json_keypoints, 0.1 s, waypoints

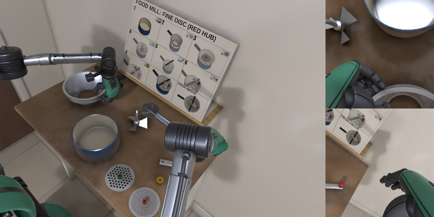R 462 -377 309, 0 0 -100, 100 0 0, 96, tips 15 -12 123, 21 106 124, 4 106 125, -13 107 122, -28 104 102. L 566 157 73, -11 69 -72, -10 71 69, 24, tips 15 -27 124, 21 -66 126, 4 -66 126, -12 -67 121, -28 -69 109. Base. Camera 152 -478 804, 55 39 -74, 65 -75 10
{"right": {"points": [462.5, -376.8, 429.5, 404.4, -376.7, 309.5, 520.4, -376.7, 309.5], "thumb": [14.9, -12.0, 123.1], "index": [21.1, 105.6, 124.2], "middle": [3.9, 106.3, 125.3], "ring": [-12.6, 106.7, 121.6], "little": [-28.2, 104.4, 102.2]}, "left": {"points": [578.9, 74.5, 159.4, 563.3, 172.5, 88.3, 567.9, 141.1, 57.7], "thumb": [15.3, -27.1, 124.4], "index": [21.0, -66.1, 125.6], "middle": [4.1, -66.4, 125.7], "ring": [-12.5, -67.4, 121.3], "little": [-27.6, -68.8, 109.3]}, "base": [0.0, 0.0, 0.000]}

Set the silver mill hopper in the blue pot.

{"right": {"points": [462.4, -376.7, 429.4, 404.3, -376.7, 309.4, 520.3, -376.7, 309.4]}, "left": {"points": [576.7, 82.1, 156.4, 562.1, 177.5, 82.8, 566.1, 151.9, 57.7], "thumb": [15.3, -32.1, 124.4], "index": [21.0, -61.6, 125.6], "middle": [4.1, -61.4, 125.7], "ring": [-12.5, -64.4, 121.3], "little": [-27.6, -64.8, 109.3]}, "base": [-0.2, 0.8, -0.001]}
